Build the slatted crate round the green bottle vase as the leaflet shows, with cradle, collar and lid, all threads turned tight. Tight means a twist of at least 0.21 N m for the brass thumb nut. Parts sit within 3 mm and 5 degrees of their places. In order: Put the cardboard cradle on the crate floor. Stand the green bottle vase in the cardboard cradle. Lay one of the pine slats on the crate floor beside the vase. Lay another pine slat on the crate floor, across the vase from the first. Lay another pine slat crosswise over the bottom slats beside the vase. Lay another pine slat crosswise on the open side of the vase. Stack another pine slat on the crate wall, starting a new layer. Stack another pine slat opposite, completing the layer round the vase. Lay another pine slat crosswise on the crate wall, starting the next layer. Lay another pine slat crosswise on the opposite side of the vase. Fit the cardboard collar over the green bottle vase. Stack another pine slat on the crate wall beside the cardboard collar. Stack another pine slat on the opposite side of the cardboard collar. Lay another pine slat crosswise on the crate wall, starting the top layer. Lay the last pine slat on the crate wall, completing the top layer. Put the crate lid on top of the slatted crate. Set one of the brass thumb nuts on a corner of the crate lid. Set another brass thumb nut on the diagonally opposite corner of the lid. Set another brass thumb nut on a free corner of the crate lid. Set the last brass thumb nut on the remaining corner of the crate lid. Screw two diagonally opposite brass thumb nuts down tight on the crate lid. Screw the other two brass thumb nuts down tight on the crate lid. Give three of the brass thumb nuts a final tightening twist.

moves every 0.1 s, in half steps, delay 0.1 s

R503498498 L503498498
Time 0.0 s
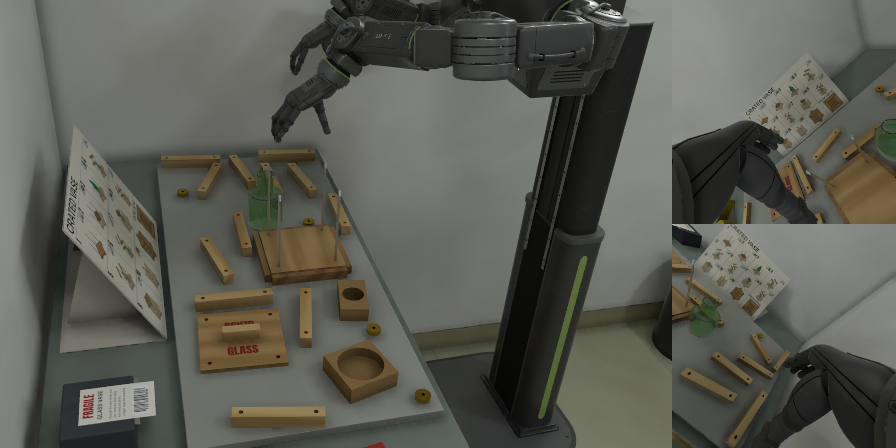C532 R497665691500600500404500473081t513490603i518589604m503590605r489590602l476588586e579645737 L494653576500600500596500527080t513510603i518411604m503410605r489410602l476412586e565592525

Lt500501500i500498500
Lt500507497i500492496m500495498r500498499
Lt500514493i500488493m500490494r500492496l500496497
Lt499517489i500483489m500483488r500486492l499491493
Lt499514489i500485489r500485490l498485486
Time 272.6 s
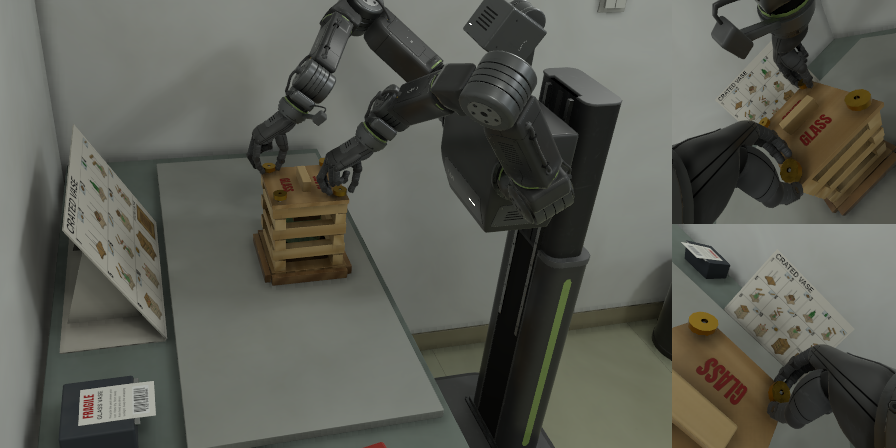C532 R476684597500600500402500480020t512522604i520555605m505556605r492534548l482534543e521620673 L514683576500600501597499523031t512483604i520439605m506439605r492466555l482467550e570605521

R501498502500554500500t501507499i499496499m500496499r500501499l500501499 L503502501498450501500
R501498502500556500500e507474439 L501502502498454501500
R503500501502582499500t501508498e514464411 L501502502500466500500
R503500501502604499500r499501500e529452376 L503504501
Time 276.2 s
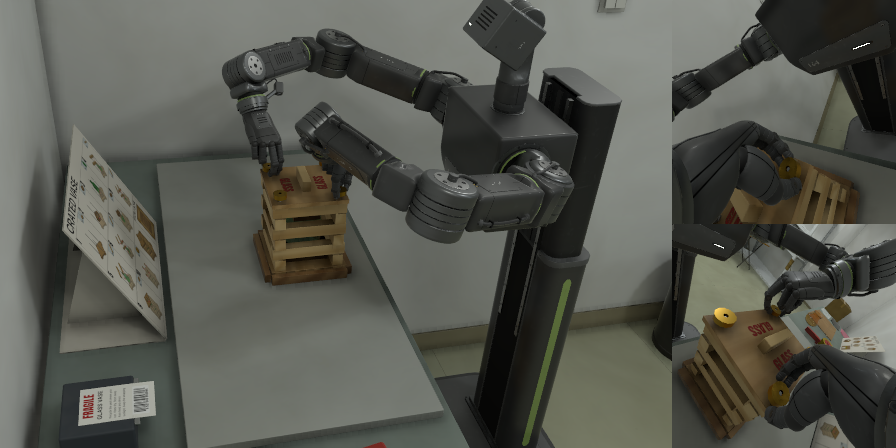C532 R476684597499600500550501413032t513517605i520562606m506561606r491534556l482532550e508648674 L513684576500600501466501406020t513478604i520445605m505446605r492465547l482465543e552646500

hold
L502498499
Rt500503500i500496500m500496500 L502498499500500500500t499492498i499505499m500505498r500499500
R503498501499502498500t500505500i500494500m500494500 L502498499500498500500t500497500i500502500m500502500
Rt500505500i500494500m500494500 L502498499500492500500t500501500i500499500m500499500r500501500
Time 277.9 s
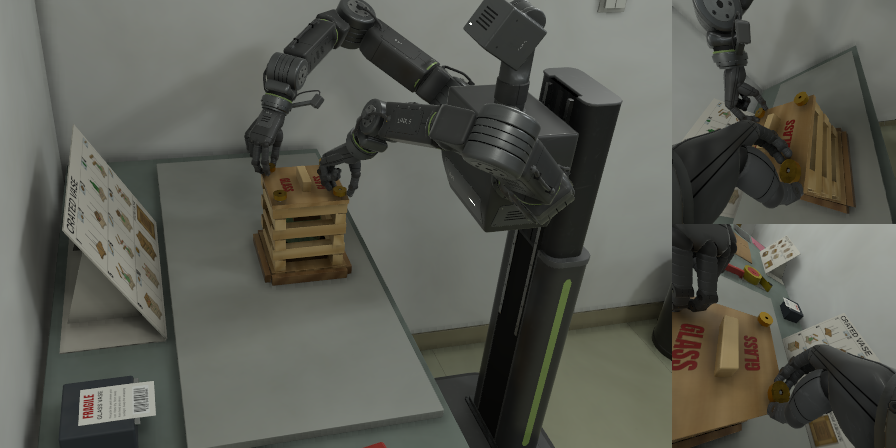C532 R476684598502600502437502422020t512522604i520555606m505555605r492534551l482533545e520627682 L514683576502600499591498459032t512483604i520438606m506438605r492466552l482467547e572612508

R503498501499656506500 L497498499499354506500l500500501
R502500499501656504500r500501498l500501499 L500500500498362504500l500500502
R502500499501656504500e513440353 L500502500498398504500
R502500499502650503500e523444343 L503506501497440502500
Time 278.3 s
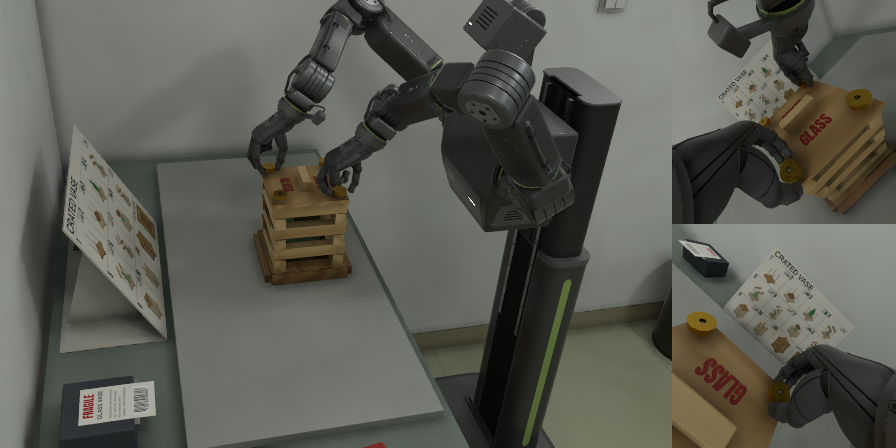C532 R476684598502600499400502493020t512522604i520555606m505554605r492534549l482535544e521618667 L514683576501600501594499533032t512483604i520438606m506438605r492466555l482467549e569604526

R502498499503610505500
R503498498503566505500 L502504499498490501500
hold
hold
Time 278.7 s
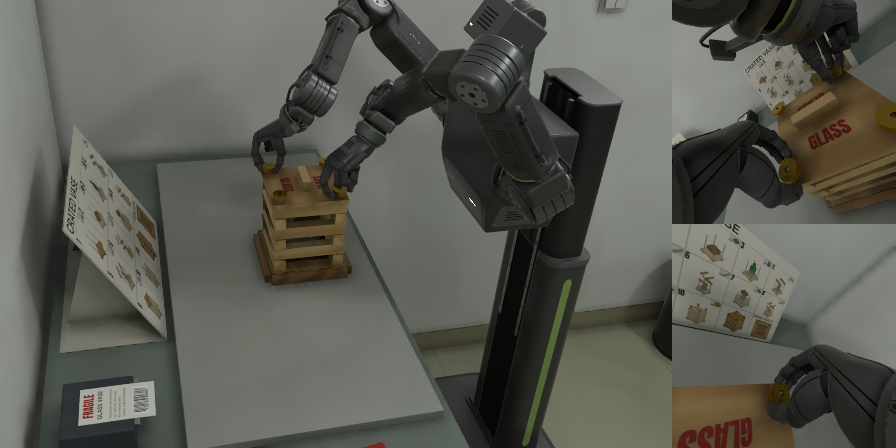C532 R476684597500600499412500548020t511522604i520555605m505554605r492535548l482535543e525612652 L514684576500600500587500550032t512483604i520438606m506438605r492466555l482467550e567603530

L503498501
hold
Rt503510498i499495499m500496499r500501499l500500499 Lt500498500i500504499m500502500
R502500499500498500500t501503499i500498499m500499499l500500499 L502498499500502500500t500495500i500506499m500504500
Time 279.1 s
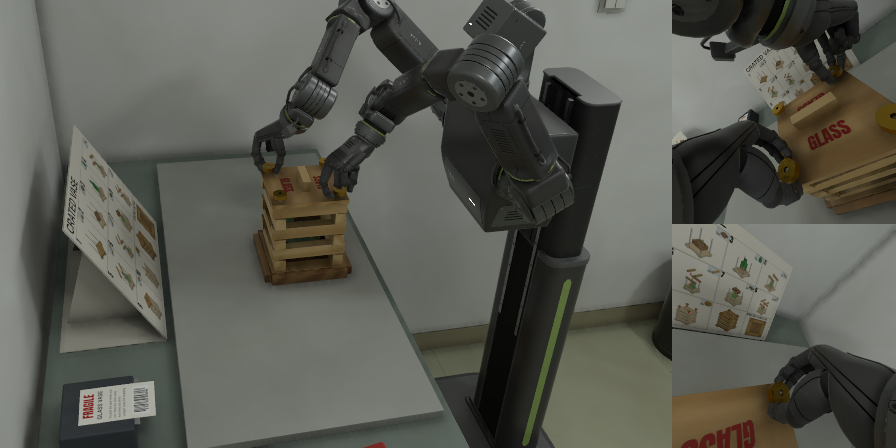C532 R476684597499600500413500550020t511522604i520555606m505554605r492535548l482535543e525612651 L514684576500600500587500550032t512483604i520438606m506438605r492466555l482467550e568603530

R502498499500494500500t500499500i500501500m500501500r500499500l500500501 L502498499500504500500i500505500m500504500
R502496499500484500500t500499500i500501500m500501500r500499501l500500501 Lt500496500i500504500m500504500
R503494501500470500500t500498500i500502500m500502500 L503500498500506500500t500501500i499504500m500504500
R503492501500434500500t500498500i500502500m500502500e501504562 L503500501500514500500i499503500m500504500
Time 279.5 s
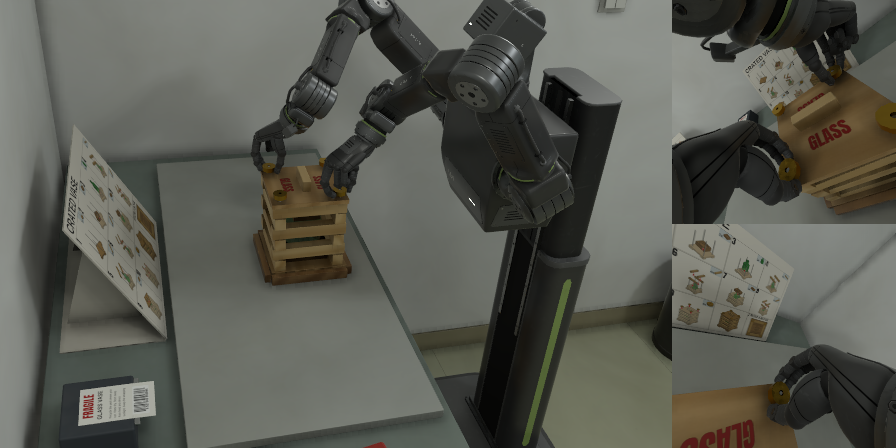C532 R476684597499600500411500546024t511520605i520556606m505556606r492534548l482535544e525612653 L514684576500600500587500549023t513480604i520444605m505443605r492466555l482467550e568603529

R503492501499396498500t500495500i500506500m500506500r500500501l500500501e489526604 L503500501500530500500i500499500m500505500
R503492501499366498500t501497500i500505500r500500503l501498502e481552635 L504498502500564500500t500498500i500501500m499500500e513518438
R504494502500352500500t501499500i500503500m500503500r500499503l500499502e476572642 L504498502500598500500t501493499i500503499m500502499l500500499
R502496503498346501500r500498503l501498503 L504500502500624500500t501490498i499506499m500503498r500500498l500500498
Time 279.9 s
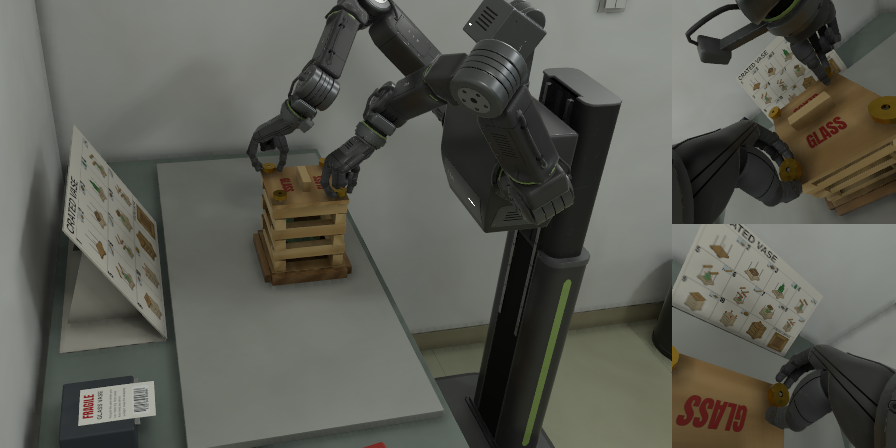C532 R476683597502600500400502495033t512516605i520562606m505562606r492534550l482534545e522618670 L514684575500600500595500530023t513480604i520444606m505445605r492466555l482467550e569605522

R501498502497346502500r500499503 L503500501501636502500t501490498m500505498l501500498
R499496503497346502500r500500502l501499502 L503500501501642502500t501490498i499507498r500500497l501500498
R498496504494346502500 L503500501501644502500t501489498i499508498m500506498l501500498
R498496504494344502500r500500501l500500501e456602513 L502498499501644502500r499500498l500500498
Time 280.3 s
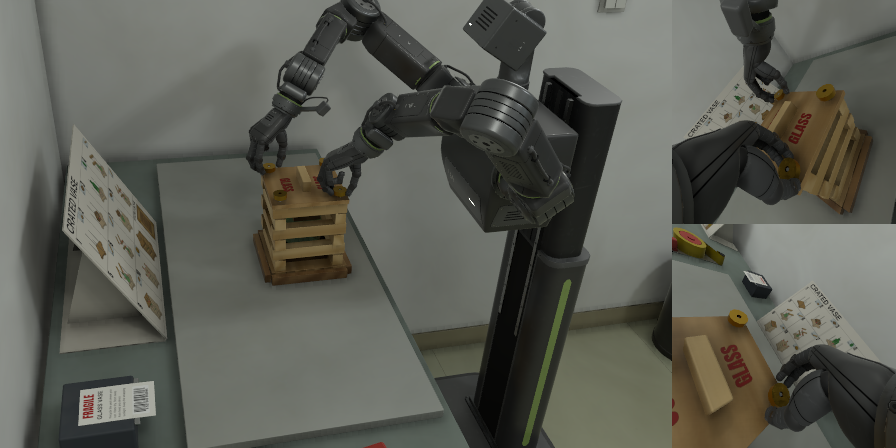C532 R477683597502600502436503423032t512517605i520562606m505562606r492533553l483532548e518633685 L514684576501600499592498460020t512478604i520444606m505445605r492466552l483467548e570618502

R499498503494344499500r500500501l500500501 L502498499504644502500t502490497r499500498l500500498
R500498500494342499500l500500501e448572441 L502498499504644502500r500500498l500500498e441624463
R503500498493350497500r500501501l500500501 L503500498504646499500
R503504498493388497500 L503500498504646499500t501489497r500499498l500499498e418592522
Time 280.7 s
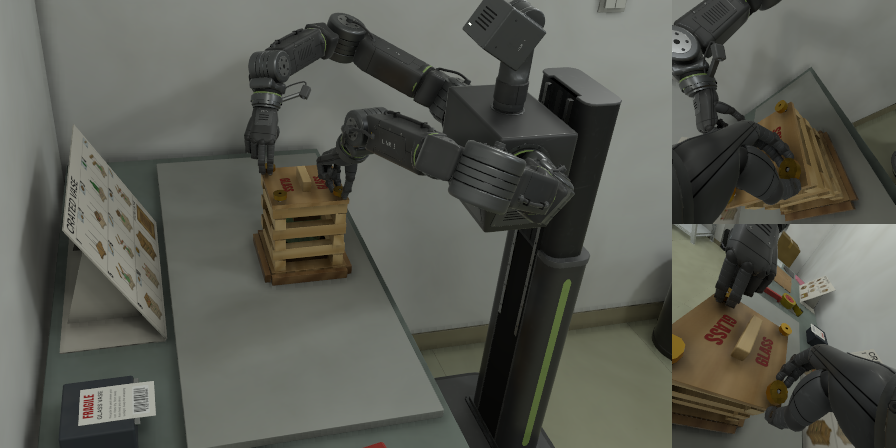C532 R476683598499600503513503401032t512517605i520562606m505562606r492533554l482532549e510645679 L513684576500600498538498408020t513478604i520444606m505446605r492467550l482467545e563637494

R506506498 L504498499503640498500
L504498499503604498500
R506502498499490498500 L504498499503562498500
Lt499490498r500499499l500499499
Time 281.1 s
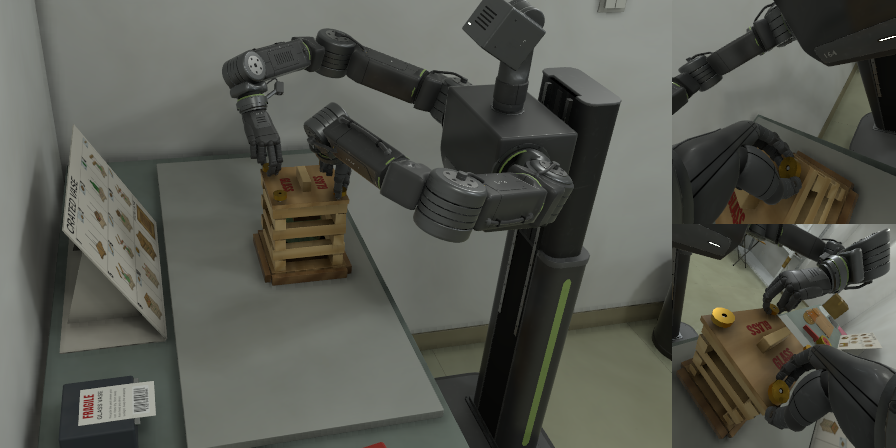C532 R476684598500600500549500413032t512517605i520562606m505562606r492534555l482532549e508648674 L513684576500600500472500404020t514477604i521444606m505445605r492466548l482466544e553646499

hold
hold
hold
R502498499t500503500i500496500m500496500 L503498501498498501500t500493498i499506498m500504498r500499499
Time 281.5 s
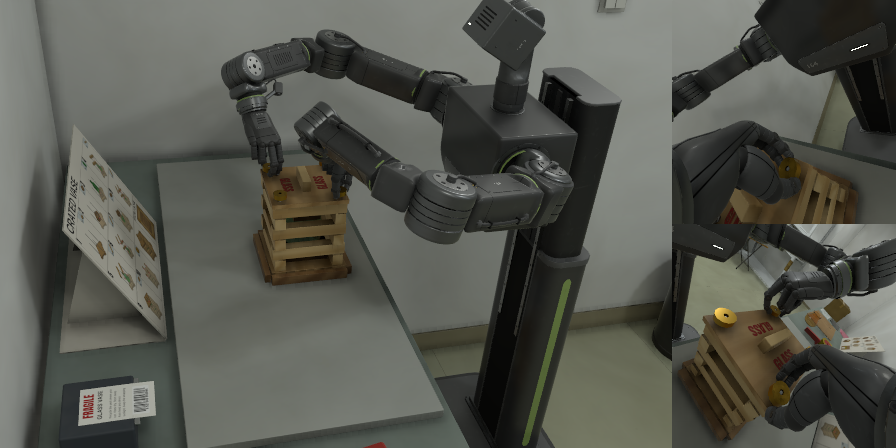C532 R476684598500600500550500413032t512517605i520562606m505562606r492534555l482532549e508648674 L514684576500600501465501406020t513478604i521444606m505445605r492465547l482465543e552647500

R502498499501502502500t500505500i500494500m500494500 L503498501498494501500t500497499i500502499m500501499r500499500
R502498499501504502500t500505500i500494500m500494500 L503496501500484500500t500501500i500499500m500499500r500501500
R503498501501506502500t500505500i500494500m500494500 L503494501500470500500t500501500i500499500m500499500r500501500e518484488
R503498501500514500500t500505500i500499500m500494500e506492508 L503492501500436500500t500502500i500498500m500498500
